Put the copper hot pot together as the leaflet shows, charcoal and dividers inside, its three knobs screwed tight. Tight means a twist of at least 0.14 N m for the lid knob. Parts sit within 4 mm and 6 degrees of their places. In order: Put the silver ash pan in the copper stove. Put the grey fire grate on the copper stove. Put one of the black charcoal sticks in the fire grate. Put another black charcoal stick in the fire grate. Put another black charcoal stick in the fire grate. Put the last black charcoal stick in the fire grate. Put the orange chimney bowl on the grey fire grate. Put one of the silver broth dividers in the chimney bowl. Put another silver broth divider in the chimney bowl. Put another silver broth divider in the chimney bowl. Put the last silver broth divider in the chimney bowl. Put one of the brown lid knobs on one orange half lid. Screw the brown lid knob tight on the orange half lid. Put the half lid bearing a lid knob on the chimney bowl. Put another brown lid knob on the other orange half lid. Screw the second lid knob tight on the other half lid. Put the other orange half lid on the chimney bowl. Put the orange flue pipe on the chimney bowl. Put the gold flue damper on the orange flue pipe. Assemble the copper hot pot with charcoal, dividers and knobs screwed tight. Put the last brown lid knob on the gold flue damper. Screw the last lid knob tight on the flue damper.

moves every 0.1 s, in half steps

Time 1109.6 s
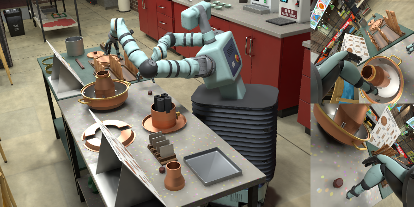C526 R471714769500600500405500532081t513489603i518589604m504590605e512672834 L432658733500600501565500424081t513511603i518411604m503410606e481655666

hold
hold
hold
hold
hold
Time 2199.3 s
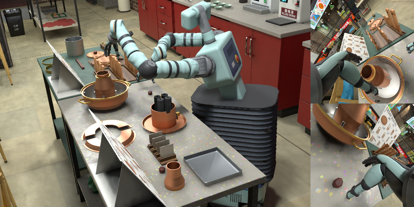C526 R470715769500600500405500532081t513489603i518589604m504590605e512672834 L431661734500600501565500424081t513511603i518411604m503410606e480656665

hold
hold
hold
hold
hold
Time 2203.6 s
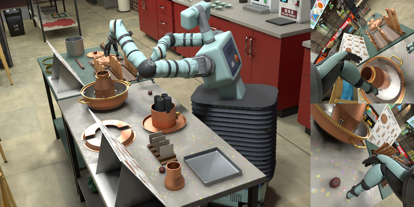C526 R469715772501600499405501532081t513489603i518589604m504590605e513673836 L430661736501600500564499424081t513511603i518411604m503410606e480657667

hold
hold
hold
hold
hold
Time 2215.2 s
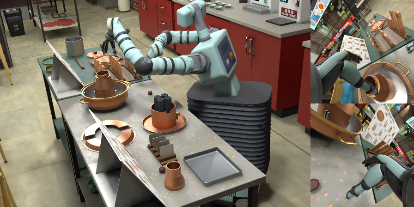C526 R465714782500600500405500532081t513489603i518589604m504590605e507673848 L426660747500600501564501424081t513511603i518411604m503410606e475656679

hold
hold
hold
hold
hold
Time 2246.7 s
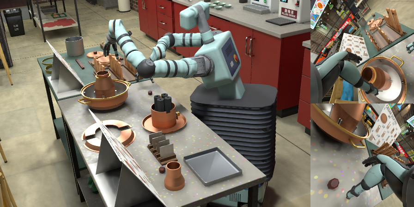C526 R469715772500600499405501533081t513489603i518589604m504590605e512673836 L429661737501600500564499423081t513511603i518411604m503410606e479656667

hold
hold
hold
hold
hold
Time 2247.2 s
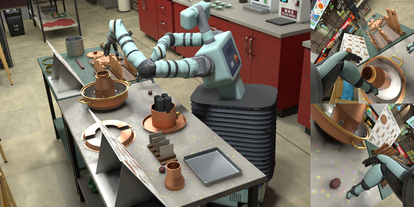C526 R469715771500600500405500532081t513489603i518589604m504590605e512673836 L430661736501600500564500423081t513511603i518411604m503410606e479656667

hold
hold
hold
B502498500
B509490500
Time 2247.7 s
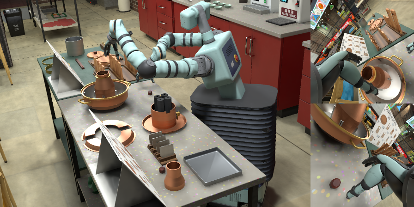C526 R469715771500600500405500532081t513489603i518589604m504590605e512673836 L430661735500600501564500423081t513511603i518411604m503410606e479656667

B518480501
B523475502
B520478501
B511488500
hold
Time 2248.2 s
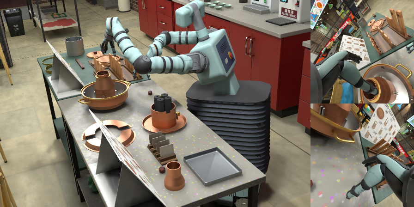C526 R464715786501600499405501532081t513489603i518589604m504590605e507673849 L424661751501600499564499424081t513511603i518411604m503410606e475656679

hold
hold
hold
hold
hold
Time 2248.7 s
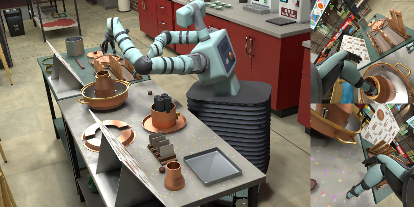C526 R464715784500600500405500532081t513489603i518589604m504590605e507673849 L425661749501600500565500424081t513511603i518411604m503410606e475656680

hold
hold
hold
hold
hold
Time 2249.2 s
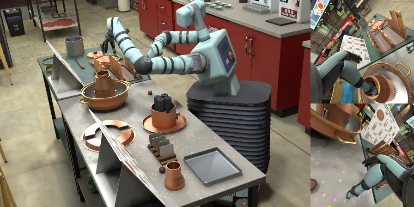C526 R465715784500600500405500532081t513489603i518589604m504590605e507673849 L425661748501600501565500424081t513511603i518411604m503410606e475656679

hold
hold
hold
hold
hold
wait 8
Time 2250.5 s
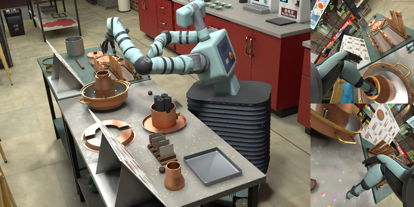C526 R465715784500600500405500532081t513489603i518589604m504590605e507672849 L425661748501600501565500424081t513511603i518411604m503410606e475656679

B497503500
B489512500
B480522499
B476526499
B479523500
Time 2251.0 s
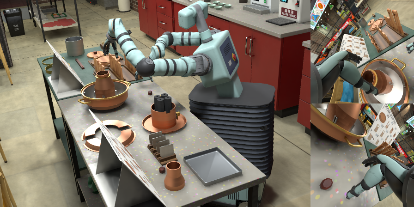C526 R469714773500600500405500532081t513489603i518589604m504590605e511672838 L429660738500600501564500424081t513511603i518411604m503410606e479656669

B488513500
hold
hold
hold
hold
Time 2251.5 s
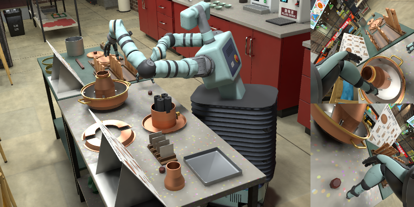C526 R469715771500600499405501532081t513489603i518589604m504590605e512673835 L430661736501600500564499423081t513511603i518411604m503410606e480656666

hold
hold
hold
hold
hold
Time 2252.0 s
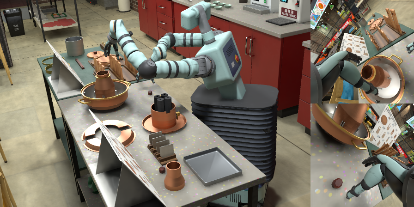C526 R470715770500600500405500532081t513489603i518589604m504590605e512673834 L430661734501600500564500424081t513511603i518411604m503410606e480656665

hold
hold
hold
B501499500
B508492500
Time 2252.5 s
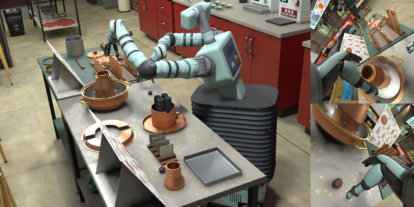C526 R470715769500600500405500532081t513489603i518589604m504590605e512673834 L430661734501600501564500424081t513511603i518411604m503410606e480656665

B517482500
B524475500
B524475499
B517482499
hold
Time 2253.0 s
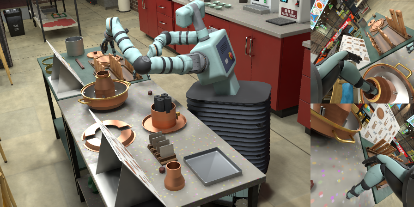C526 R464716786501600499405501533081t513489603i518589604m504590605e507673849 L424661751501600500564499423081t513511603i518411604m503410606e474656680

hold
hold
hold
hold
hold
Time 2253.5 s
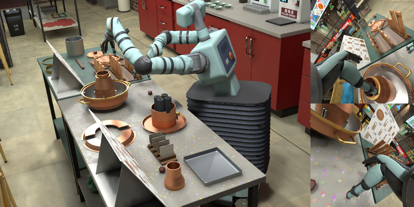C526 R464715784500600500405500533081t513489603i518589604m504590605e507673849 L425661749501600501564500423081t513511603i518411604m503410606e474656680

hold
hold
hold
hold
hold
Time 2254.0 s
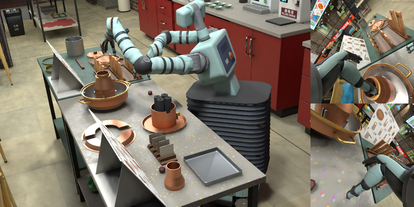C526 R464715784500600500405500532081t513489603i518589604m504590605e507673849 L425661749501600501564500423081t513511603i518411604m503410606e474656680

hold
hold
hold
hold
hold
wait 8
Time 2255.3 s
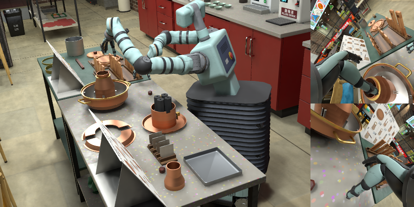C526 R464715784500600500405500532081t513489603i518589604m504590605e507672849 L425661749501600501564500423081t513511603i518411604m503410606e474656680

B496504500
B488513501
B479522503
B476525503
B480521502
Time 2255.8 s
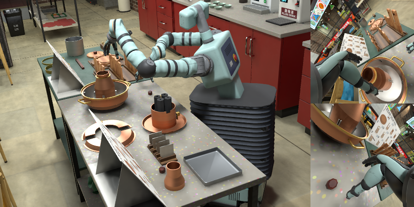C526 R469714770500600500405500532081t513489603i518589604m504590605e510672838 L430660734500600501565501424081t513511603i518411604m503410606e479656668

B490511502
hold
hold
hold
hold
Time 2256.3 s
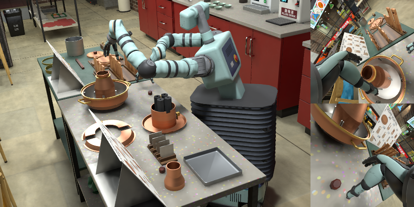C526 R469715770500600499405500532081t513489603i518589604m504590605e511673835 L430661734501600500565500424081t513511603i518411604m503410606e480656665

hold
hold
hold
hold
hold
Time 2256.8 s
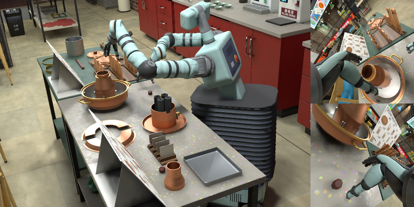C526 R469715769500600500405500532081t513489603i518589604m504590605e511673834 L430661734501600500565500424081t513511603i518411604m503410606e480656665

hold
hold
hold
B502498500
B510491499
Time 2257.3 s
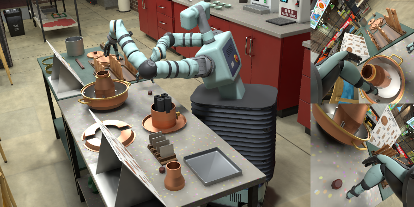C526 R469714770500600500405500532081t513489603i518589604m504590605e511673835 L430660734500600501565500424081t513511603i518411604m503410606e480656665

B519482497
B524477497
B521480497
B511490498
hold
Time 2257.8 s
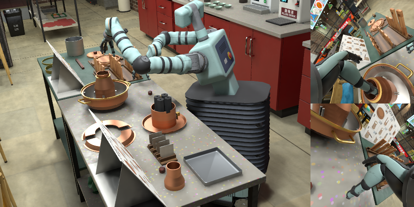C526 R463715785500600499405501533081t513489603i518589604m504590605e506673848 L424661750501600500564499423081t513511603i518411604m503410606e474656679

hold
hold
hold
hold
hold
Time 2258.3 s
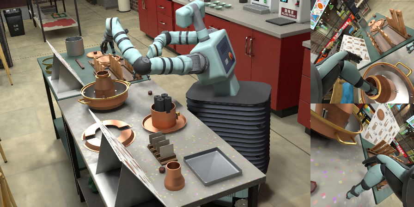C526 R464715783500600500405500533081t513489603i518589604m504590605e507673848 L424661748501600500564500423081t513511603i518411604m503410606e474656679

hold
hold
hold
hold
hold
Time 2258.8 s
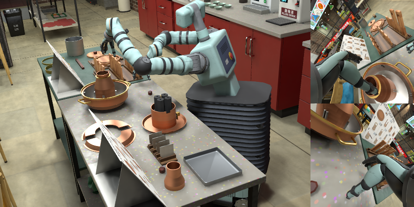C526 R464715783500600500405500533081t513489603i518589604m504590605e507673847 L424661747501600501564500423081t513511603i518411604m503410606e474656678

hold
hold
hold
hold
hold
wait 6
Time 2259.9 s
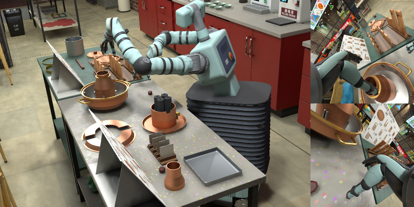C526 R464715783500600500405500533081t513489603i518589604m504590605e507672847 L424661747501600501564500423081t513511603i518411604m503410606e474656678

B497502500
B489510500
B479519499
B475523499
B478520500
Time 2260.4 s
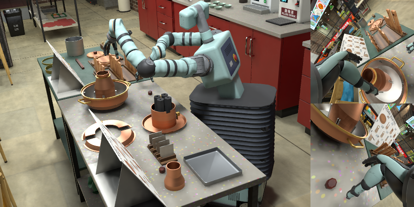C526 R469714773500600500405500533081t513489603i518589604m504590605e511672838 L429660738500600501564500423081t513511603i518411604m503410606e478656669

B488511500
hold
hold
hold
hold
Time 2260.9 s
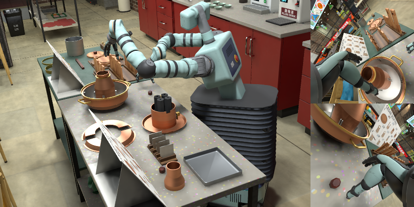C526 R470715771500600499406500533081t513489603i518589604m504590605e513673835 L430661736501600500564500423081t513511603i518411604m503410606e479656666

hold
hold
hold
hold
hold
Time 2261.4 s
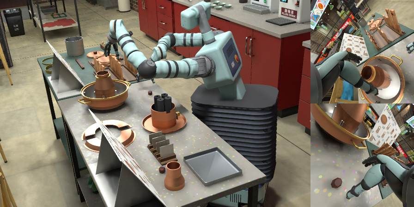C526 R470715770500600500406500533081t513489603i518589604m504590605e513673835 L430661735501600500564500423081t513511603i518411604m503410606e480656666

hold
hold
hold
B502497500
B510489500
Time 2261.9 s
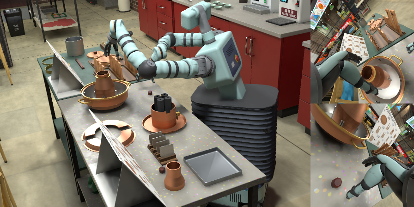C526 R470714771500600500406500533081t513489603i518589604m504590605e513673835 L430661735500600501564500423081t513511603i518411604m503410606e480656666

B520480500
B525474501
B522476501
B513486500
hold
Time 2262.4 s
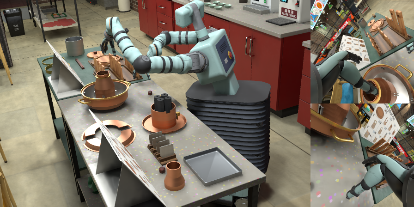C526 R464715786500600499405501533081t513489603i518589604m504590605e507673849 L424661751501600500564499423081t513511603i518411604m503410606e474656680

hold
hold
hold
hold
hold
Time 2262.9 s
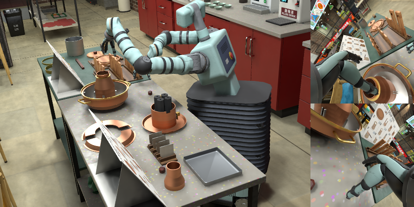C526 R464715785500600500405500533081t513489603i518589604m504590605e507673849 L425661749501600500564500423081t513511603i518411604m503410606e474656680

hold
hold
hold
hold
hold
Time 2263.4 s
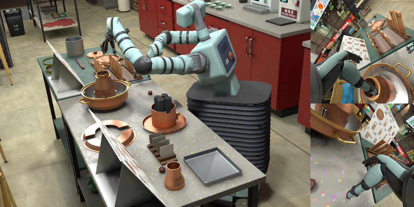C526 R465715784500600500405500533081t513489603i518589604m504590605e507673849 L425661749501600501564500423081t513511603i518411604m503410606e474656680

hold
hold
hold
hold
hold
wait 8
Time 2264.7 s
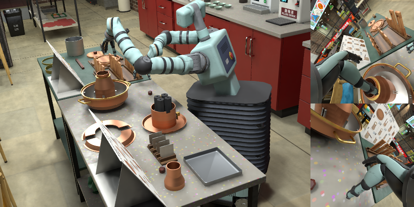C526 R465715784500600500405500533081t513489603i518589604m504590605e507672849 L425661749501600501564500423081t513511603i518411604m503410606e474656680

B497504500
B489513499
B480523499
B477526499
B481522499
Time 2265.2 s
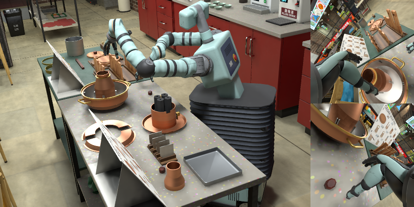C526 R468714774500600500406500533081t513489603i518589604m504590605e511672838 L429660738500600501564500423081t513511603i518411604m503410606e478656669

B491511500
hold
hold
hold
hold
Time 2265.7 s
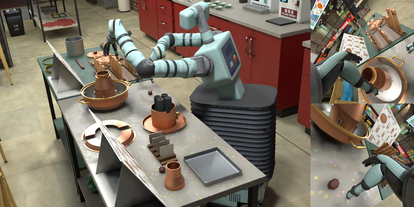C526 R469715772500600499406500533081t513489603i518589604m504590605e512673836 L429661736501600500564500423081t513511603i518411604m503410606e478656667

hold
hold
hold
hold
hold
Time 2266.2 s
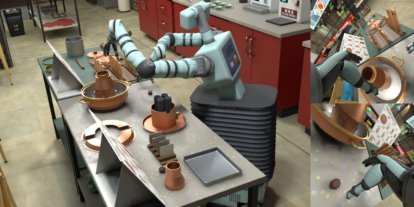C526 R469715771500600500406500533081t513489603i518589604m504590605e512673835 L429661736501600500564500423081t513511603i518411604m503410606e479656666

hold
hold
hold
B502498500
B510491501
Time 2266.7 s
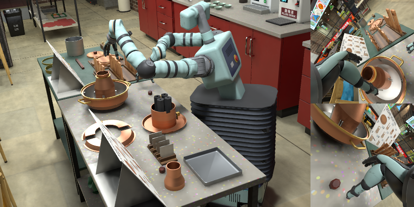C526 R469714771500600500406500533081t513489603i518589604m504590605e512673836 L429660736500600501564500423081t513511603i518411604m503410606e478656667

B520482503
B525476504
B524478504
B515486502
hold
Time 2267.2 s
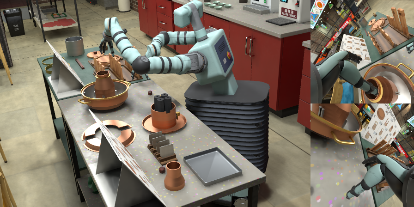C526 R462716785501600499405501532081t513489603i518589604m504590605e505673848 L422661750501600500565499424081t513511603i518411604m503410606e473656679

hold
hold
hold
hold
hold
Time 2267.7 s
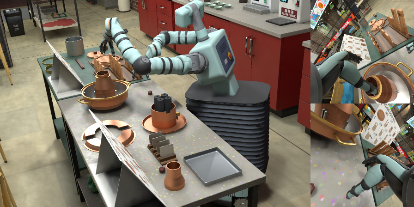C526 R462715784500600500405500532081t513489603i518589604m504590605e505673848 L423661748501600500565500424081t513511603i518411604m503410606e473656679

hold
hold
hold
hold
hold
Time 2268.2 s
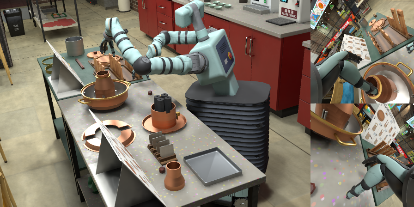C526 R463715783500600500405500532081t513489603i518589604m504590605e505673848 L423661747501600501565500424081t513511603i518411604m503410606e473656679

hold
hold
hold
hold
hold
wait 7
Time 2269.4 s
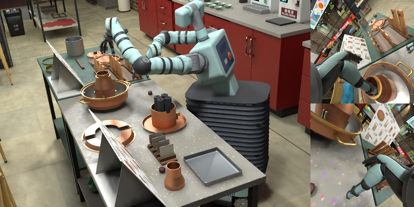C526 R463715783500600500405500532081t513489603i518589604m504590605e505672848 L423661747501600501565500424081t513511603i518411604m503410606e473656679

B498501500
B491508499
B480518497
B473524496
B474522497
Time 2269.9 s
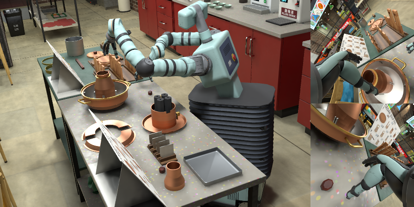C526 R469714773500600500405500533081t513489603i518589604m504590605e510672840 L429660738500600501564500423081t513511603i518411604m503410606e478656670

B483515498
hold
hold
hold
hold
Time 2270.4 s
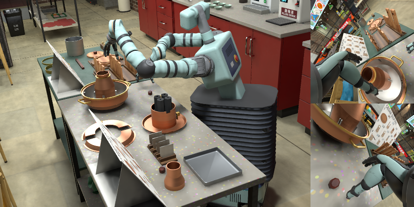C526 R469715772501600499406501533081t513489603i518589604m504590605e513673835 L429661737501600500564499423081t513511603i518411604m503410606e479657667

hold
hold
hold
hold
hold
